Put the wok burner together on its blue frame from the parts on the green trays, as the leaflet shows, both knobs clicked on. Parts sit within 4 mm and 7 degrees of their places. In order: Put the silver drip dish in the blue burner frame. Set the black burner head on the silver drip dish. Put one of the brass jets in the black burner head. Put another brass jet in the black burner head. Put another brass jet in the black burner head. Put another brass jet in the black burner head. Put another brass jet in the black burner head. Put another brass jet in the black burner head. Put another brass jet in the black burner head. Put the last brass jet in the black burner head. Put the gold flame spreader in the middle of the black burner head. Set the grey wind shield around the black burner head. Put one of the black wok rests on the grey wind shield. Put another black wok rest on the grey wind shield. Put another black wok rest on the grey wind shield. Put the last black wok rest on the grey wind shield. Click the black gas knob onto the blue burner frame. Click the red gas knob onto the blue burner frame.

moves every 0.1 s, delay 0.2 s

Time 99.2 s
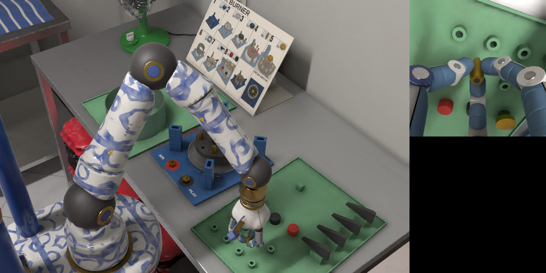C543 R527768450501600500454501589009t500487646i510506647m489506646e468649468

R483483549e471494508
R483484549e473496507
R483484549e475497506
R483483549e477499506
R483483549e479500507
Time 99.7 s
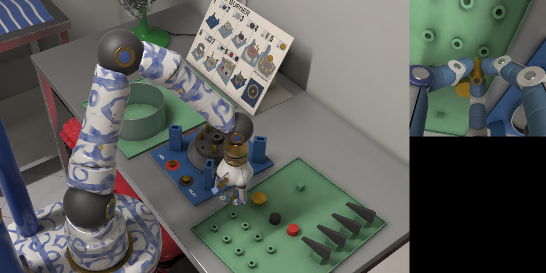C543 R518759476501600499454501589009t500487646i510506647m489506646e452646472

R482486549e482502509
R482489549e485504512
R482493550e487508515
R482497551e488511518
R482501551e490514520
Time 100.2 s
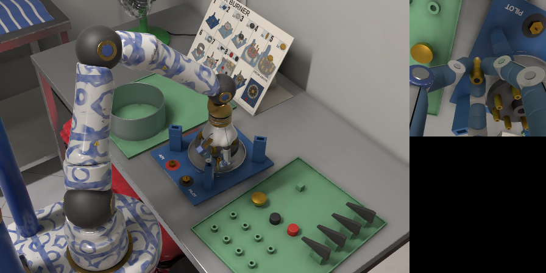C543 R508752503500600499454501589009t500487646i510506647m489506646e443648478

R483505549501499500500e492515521
R486513540
R490520529
R495520515
R499517506
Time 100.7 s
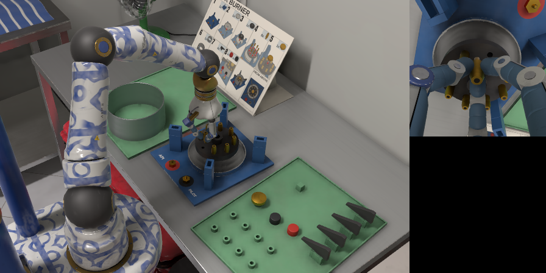C543 R500754526501600499454501589009t500487646i510506647m489506646e439654487

R500510501
hold
hold
hold
R501504499
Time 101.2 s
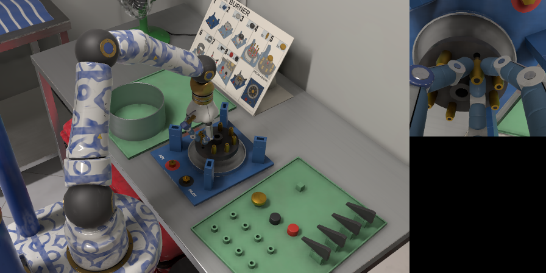C543 R499761530501600500454500589009t500487646i510506647m489506646e440658491

R501508500
R500509500
R499509500t500516491
R500508499
R500507500
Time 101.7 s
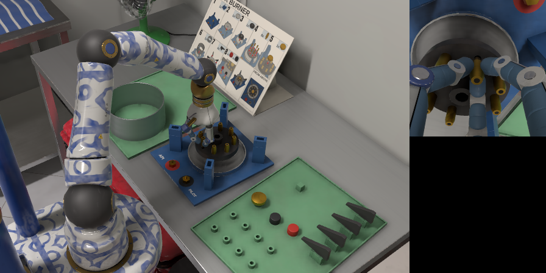C543 R499764530501600500454500589009t500487646i510506647m489506646e441659492

R500504500
hold
hold
Rt500512494i485491491m516492491
Rt500504498i495497497m506497497
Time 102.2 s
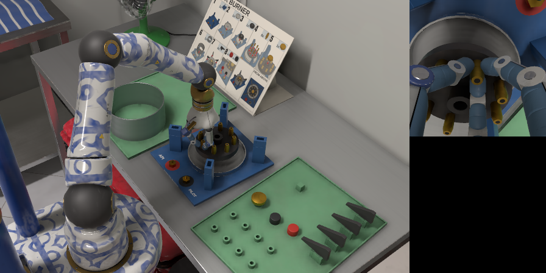C543 R499767530501600500454500589009t500487646i510506647m489506646e441660493

Rt500499500i501500500m499500500
Rt500499500i501501500m499500500
Rt500498500i501501500m499501500
Rt500498499i501501499m498501499
Rt500495499i505503499m495503499
Rt500495500
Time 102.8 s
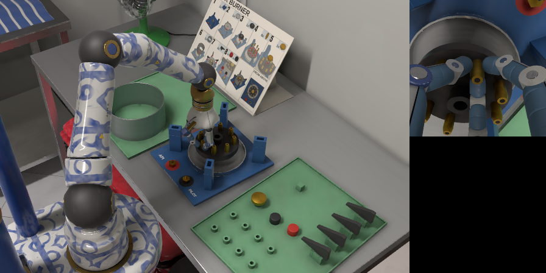C543 R499767530501600500454500589014t500485647i512507647m487507647e441660493

Rt500497500
Rt500499501
hold
hold
R500491500
R501482499t500497500i503502500m497501500e495495495
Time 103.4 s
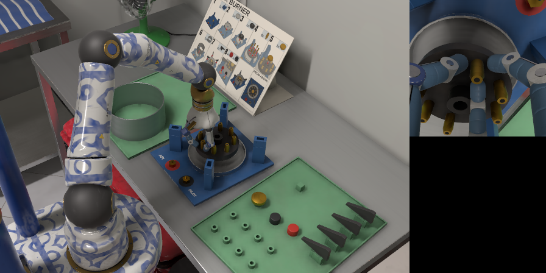C543 R499767530501600500454500589025t500480647i517510646m483510646e441660493

R504477496t500491500i508504501m492504501
R509477491500498500500t500486500i512507501m488507501
R521483480500496500500t500485500i513508500m487508500
R530492470500495501500
R536498464499494500500e523497493
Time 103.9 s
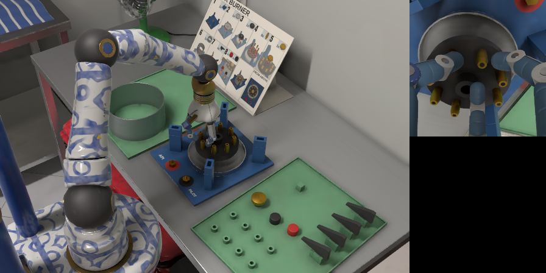C543 R502757527501600500452500588044t500469647i525515647m474515647e442656488

R538500462499494500500i503501500e524499494
R537504462500494500500e526501495
R536510464500494500500e528504496
R535519466500494500500e530508499
R533525468500495499500e531512500
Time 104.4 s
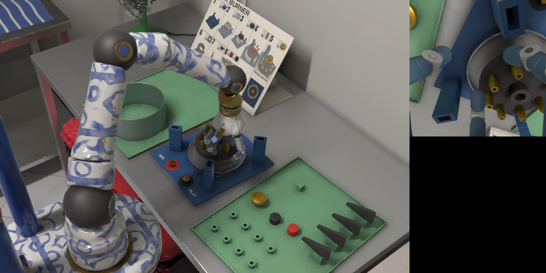C543 R519757510500600500444500583060t500462647i533519647m467519646e453655485

R530526470500496499500e530513500
R526524473500496499500e528513498
R519518480500497500500e521510498
R512511487500498500500e513507498
R506504494
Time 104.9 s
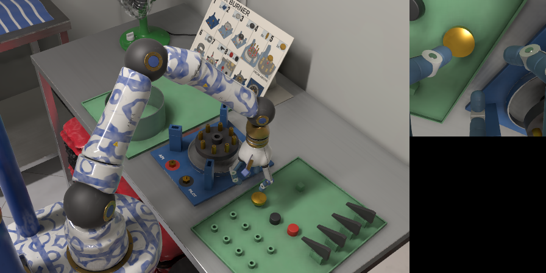C543 R537770492500600500436500576060t500462647i533519647m467519646e471662484

hold
R500500500500500499500
hold
hold
R500506501
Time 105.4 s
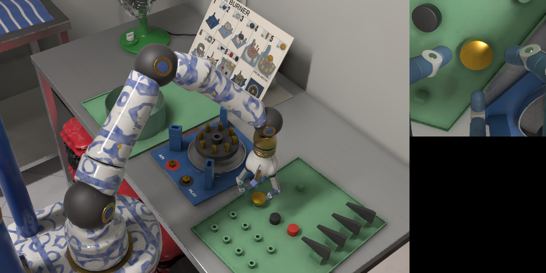C543 R539772490500600500434500576060t500462647i533519647m467519646e473663484

R501513501
R502519501
R501521501t500503500i497499500m502499500
R500519500t500509500i493496500m507496500
R500514500t500512500i489494500m510494500
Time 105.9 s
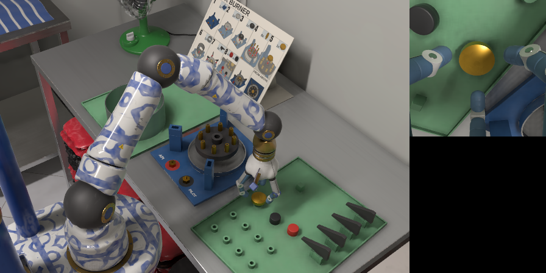C543 R539777490500600500434500576060t500462647i533519647m467519646e475665485

R500508500t500512500i490494500m510494500
R500502500t500513500i489494500m510494500
Rt500503499i497498499m503498499
Rt500509496i489494495m511494495
Rt500514492i482489490m519489490
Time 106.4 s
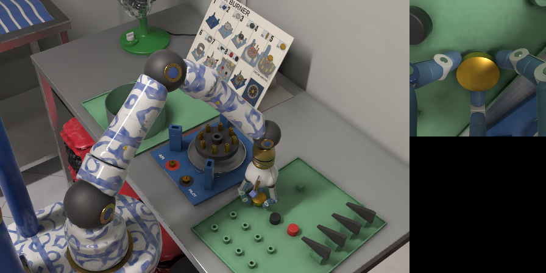C543 R540783490500600500434500576040t500473648i524514648m475515648e477668486

Rt500512495i486491493m515491493
R500498500
R500493500i487492494m514492494
R500486500e494494500
R498477503e489490499
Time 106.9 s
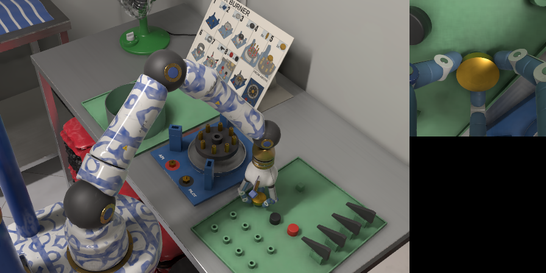C543 R539783490500600500434500576038t500473647i523513647m476514646e477668486

R494471509e485487498
R487469520t500513495i484491493m515490493e478486500
R480470532t500515494i482490491m517489491e473488504
R476471539t500516493i480489490m519487490e472490505
R474472540e473491504
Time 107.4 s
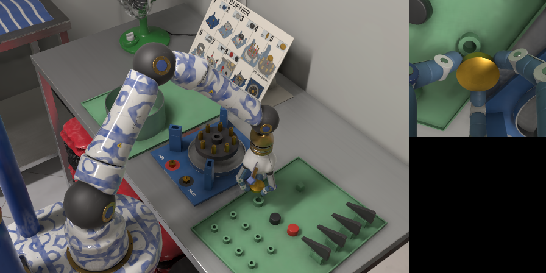C543 R536770496501600500435500576038t500473647i523513647m476514646e467661486

R474474541e475494505
R474477542e477497506
R472483544e480501508
R471489544e482505510
R473496541
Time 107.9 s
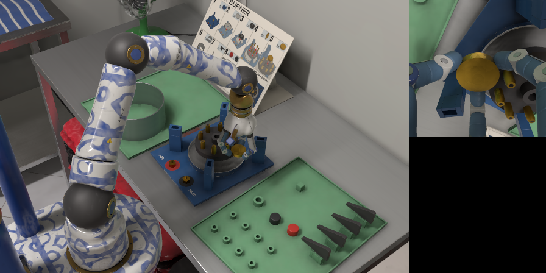C543 R523757516501600500435501576038t500474646i523513646m476514646e456659488

R477501537
R484507525
R491510513
R497506505
hold
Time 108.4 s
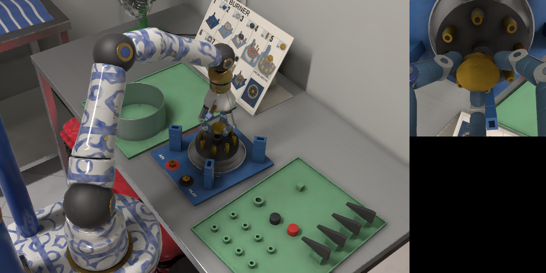C543 R511756536501600499435501576038t500474646i523513646m476514646e449662494

hold
hold
R500504499
R501509498
R501511498
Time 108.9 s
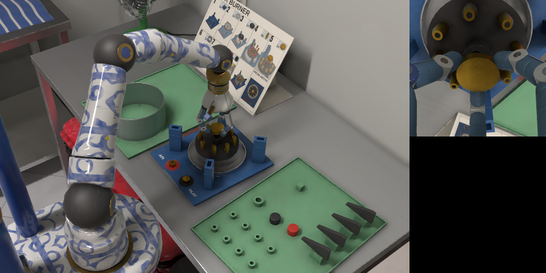C543 R510758538500600500435500576038t500474646i523513646m476514646e449663495

R500510499
R500509499
R500508499
hold
R500501500
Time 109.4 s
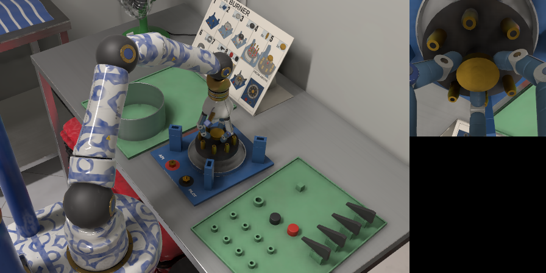C543 R510764537500600500435500576038t500474646i523513646m476514646e450665496

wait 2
Rt500512495i485492493m515491493
Rt500504499i495497498m505497498
Rt500499500i501500500m499500500
Rt500499500i501501500m499500500
Rt500498500i501501500m499501500
Rt500498500i502501500m498501500
Rt500494500i505503500m495503500
Ri505503500m495503500
Rm497502500
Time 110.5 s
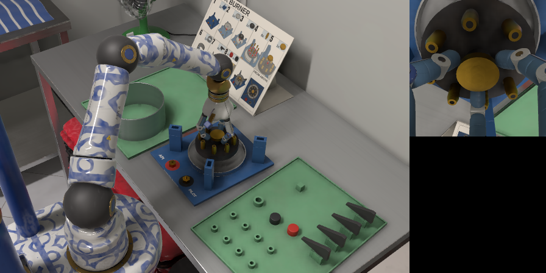C543 R510764537500600500435500576044t500471647i525515647m474515647e450665496

hold
Rt500499500
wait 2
R499491500
R496483502t500498500i502501500m498501500e493495497
R487480508t500492500i507504500m493504500e487494498
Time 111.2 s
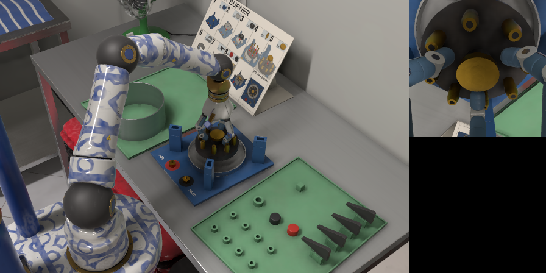C543 R510764537500600500435500576054t500465647i530518647m470518647e450665496

R477482515t500487500i512507500m488507500
R466488522t500483500i515509500m485509500
R458496526t500482500i517509500m484509500
R453500529t500482500i517509500m483509500e475504505
R453500529t500483500i517509500m483509500e475507506
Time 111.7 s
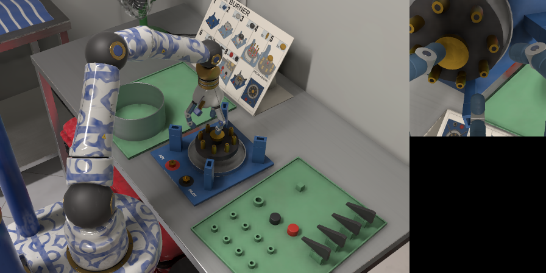C543 R498756545501600500435500576083t500450647i542525647m457525647e440662495

R453500529t500482500i516510500m483510500e478507505
R454500528t500486500i515509499m485509499e480508505
R454500529t500491500e481510506
R453500529t500493499e481512507
R454501529m499501500e483513508
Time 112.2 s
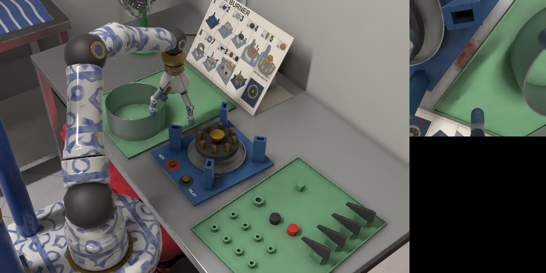C543 R476756559501600500435501576135t500425647i565538647m434538647e430665497

R455502528t500498499e485515509
R458502526e487516509
R463502523t500501500e490516508
R472501517e492513507
R482501511
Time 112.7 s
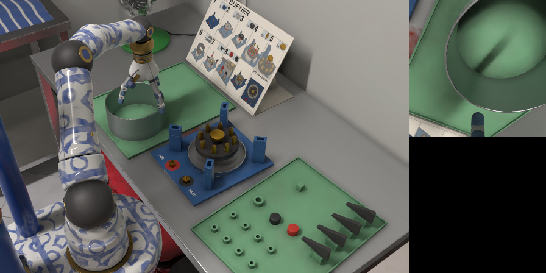C543 R450756575501600500435501576142t500419646i570541646m430541646e420675503

R492501505
R498500502
R500499500500500501500
hold
hold
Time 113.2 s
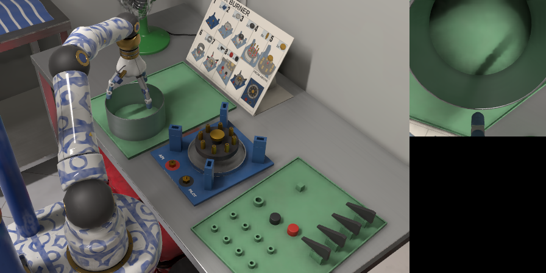C543 R443757580501600500435500576142t500419646i570541646m430541646e419677504

R500505503
R500511505
R500517505
R500520504
R500522502
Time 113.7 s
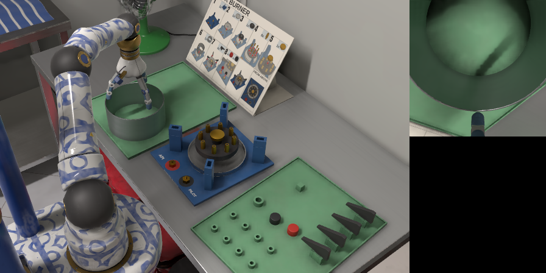C543 R443760581500600500435500576142t500419646i570541646m430541646e420680506

R500521501t500498500i502501500m498501500
R500517500t500492497i506504497m493504497
R500512499t500487493i511506493m489506493
R500506499t500482489i514508489m485508488
R500502500t500482486i517509487m478513482
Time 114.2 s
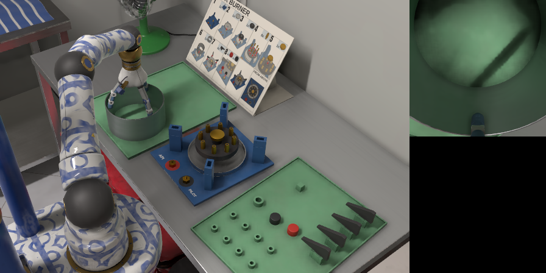C543 R443770582500600500434500576142t500417646i572542646m428542646e420684508

Rt500478483i521512484m471517476
Rt500475479i524514481m468520472
Rt500471475i527516477m465522467
Rt500468472i530519472m462525462
Rt500465469i533521467m460527454
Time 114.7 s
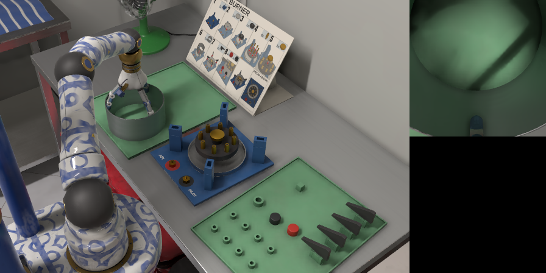C543 R443771582499600500434499575142t500411640i577543643m426540644e420684508

Rt500466468i537524460m458530448
Rt500464465i539526454m457531445
R502498499t500462464i541527449m457531444
R502491499t500462463i543528445
R504480498t500462463i543529445m457532444
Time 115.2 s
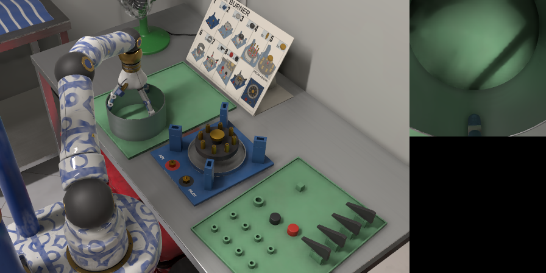C543 R442771582499600500434500575142t500408636i575541645m425537646e420685508

R507469495t500462462i543529443m457533443
R515463490t500462462m457533443e502480490
R524459485t500462462i543530444e505476487
R529458480t500462461e509473485
R533459478t500461461m457534443e512473484
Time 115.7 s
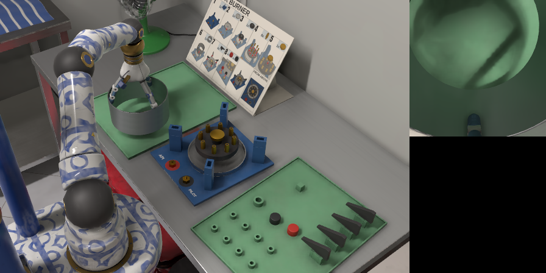C543 R448758579500600500435500576142t500406636i575540645m425537646e422675503

R537465476t500461460e514476485
R541473473t500461460i542531444m458534443e515479486
R544483471t500461460i542531444e515483488
R546490470500500500500t500461460m458535443e517486490
R546496470t500460460e518489491
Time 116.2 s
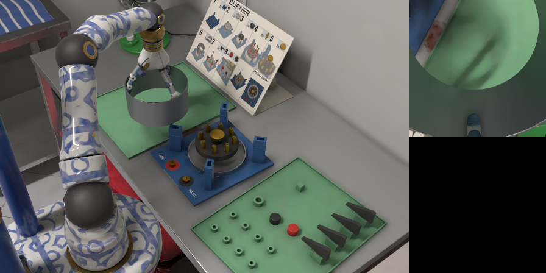C543 R464742568500600500435499576142t500406636i575540645m425537646e427665497

R546498469t500460460i542531444e519492493
R547498469t500460460i542532444m458535443
R547498469t500460460m459535443
R545498471t500460460
R541498473t500460460i542532444m459536443
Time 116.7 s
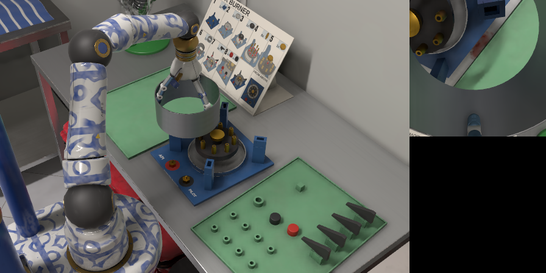C543 R489740551499600501434499575142t500406636i575540645m425537646e437659492

R533498478t500460460e515500499
R523498484t500460459m459536443
R512498492t500459459m459536443
R505498497t500459459i541532444
R501498499t500459459m459536443
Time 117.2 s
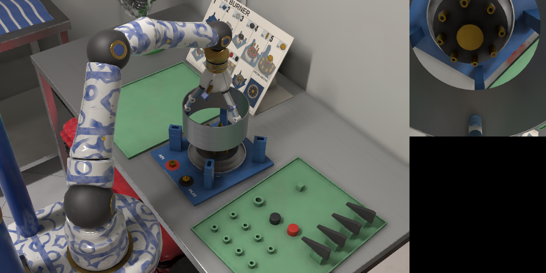C543 R509740538499600500434499575142t500407637i576541645m425539646e447658490

Rt500459459
Rt500459458
Rt500458458
Rt500458458
Rt500458458
Rt500458458
Rt500458458
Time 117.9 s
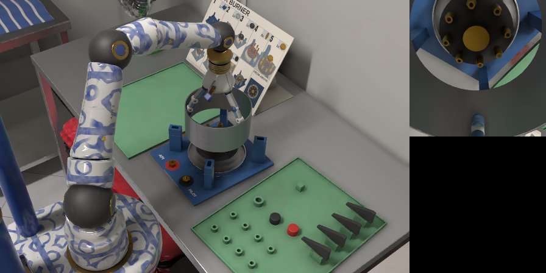C543 R510740538500600500435499576142t500408638i575544644m427542646e447658490

R500503500t500458458
R500509502499500500500t500458458
R499517502t500458458
R499523501t500458458
R500526500t500458458
R500527499t500458458e501510509
R500523499t500458458
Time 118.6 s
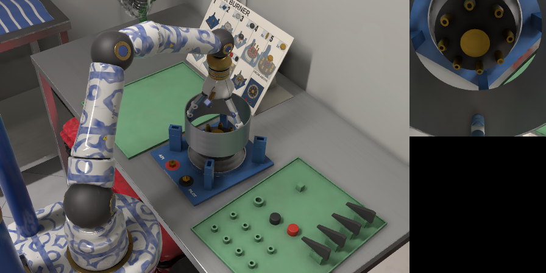C543 R510749538499600499434500575142t500408638i575544644m427542646e449661493

R500516499t500458458
R500508499t500458458
Rt500458458
Rt500458458
Rt500458458
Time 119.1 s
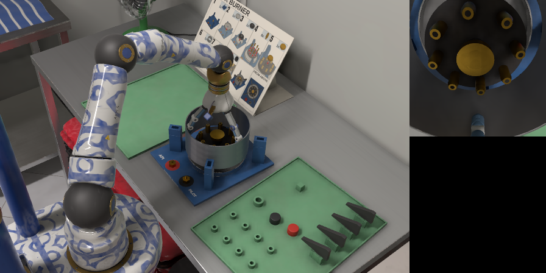C543 R510759538499600499434500575142t500408638i575544644m427542646e449664496

Rt500458458
Rt500458458
Rt500458458
Rt500458458
Rt500458458i541529444
Rt500458458
Rt500458458
Rt500458458
Rt500458458
Rt500458458
Rt500458458
Rt500458458
Rt500458458
Rt500458458
Rt500458458
Rt500458458i542528444
Rt500458458
Rt500458458
Rt500458458
Rt500458458
Rt500458458
R500501500t500458458
R500507500500500499500t500458458
R500513500t500458458
R499515500t500458458m457533442
R500515499t500458458m457533442
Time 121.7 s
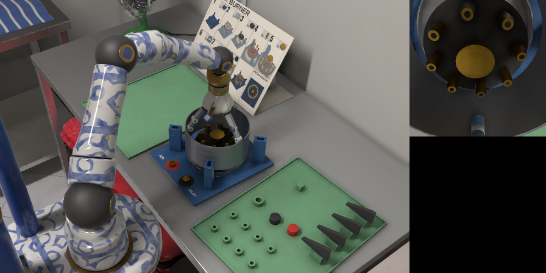C543 R510760538500600500434500576142t500408638i575544644m428542646e449665496

R500513499t500458458m457533442
R499510499t500458458m457532442
Rt500458458
Rt500458458
Rt500458458
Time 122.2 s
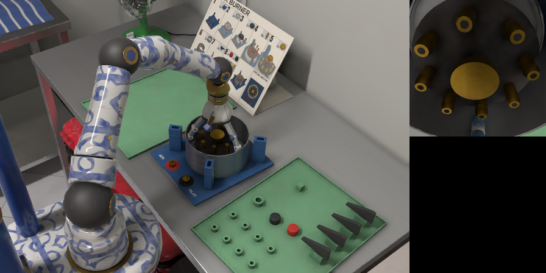C543 R510769538500600499434501575142t500408637i575544644m428542646e450668498

Rt500458458
Rt500482490i506507495m492511493
Rt500495501i498500501m499502499
R501498500t500500504i495498502m501499500
Rt500506506i496498500m501499499
Rt500508505
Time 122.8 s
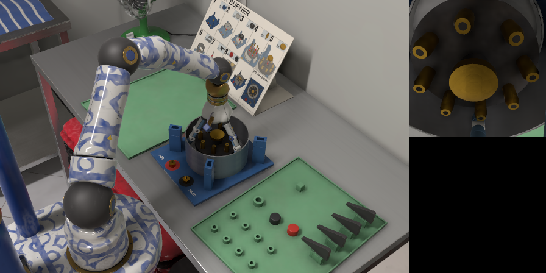C543 R510768538500600499434501575142t500407640i573542647m429542648e450668498

Rt500510505m500499498
Rm499500499
Rt500510504i489493504m511493504
Rt500501501i500500499m499500500
Rt500501500i502501499
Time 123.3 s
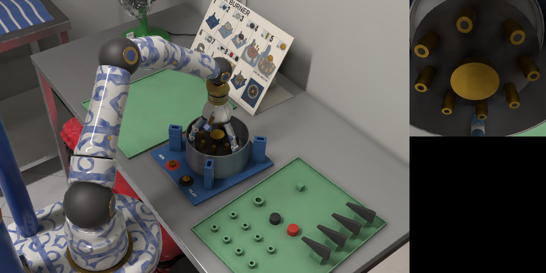C543 R510768538500600499434501576142t500419647i568540647m432540647e450668498

Rt500498499
hold
Ri501500500
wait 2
R500497499
R501495498
